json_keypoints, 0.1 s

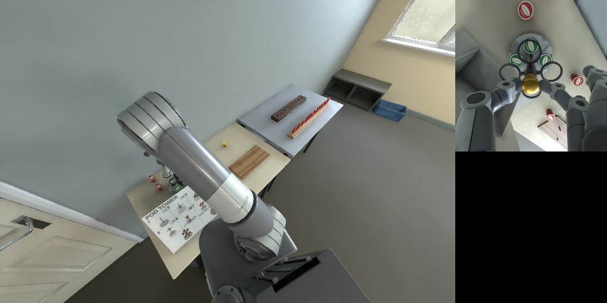R 576 226 1063, 0 0 -100, 90 -44 0, 26, tips 0 -27 175, 30 95 177, 0 23 178, -30 94 176. Base. Camera 9 126 1818, 57 -26 -78, -41 -91 0
{"arm": {"points": [575.6, 225.4, 1183.2, 554.9, 235.9, 1063.3, 596.1, 216.0, 1063.2], "thumb": [0.0, -26.6, 175.4], "index": [30.3, 94.7, 176.5], "middle": [0.0, 22.5, 177.7], "ring": [-30.3, 94.0, 175.9]}, "base": [0.0, 0.0, 0.000]}

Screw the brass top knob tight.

{"arm": {"points": [575.2, 224.7, 1183.1, 565.3, 236.7, 1063.1, 584.2, 212.0, 1063.1], "thumb": [0.0, -19.2, 172.6], "index": [30.3, 94.3, 176.7], "middle": [0.0, 8.3, 172.8], "ring": [-30.3, 94.8, 175.6]}, "base": [-0.1, 0.0, 0.000]}
